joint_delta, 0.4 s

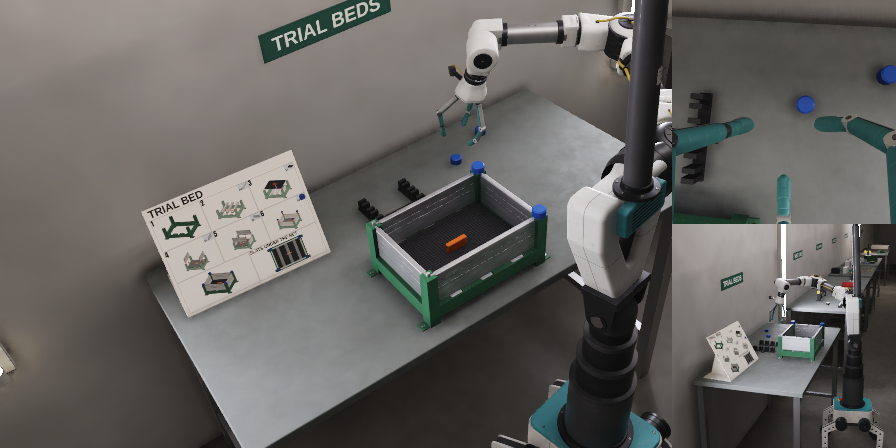R joints 112 46 -100 91 -89 79 -10, 636 -187 153, 28 3 -96, -55 -81 -19, 73, tips 0 -43 199, 37 21 199, -38 21 199. Torso joints 307. Base. Camera -549 1072 1368, 63 -42 -66, -65 -75 -14

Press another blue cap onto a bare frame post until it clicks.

R402388480202568553348501t500500500i500500500m501500500 B500500500
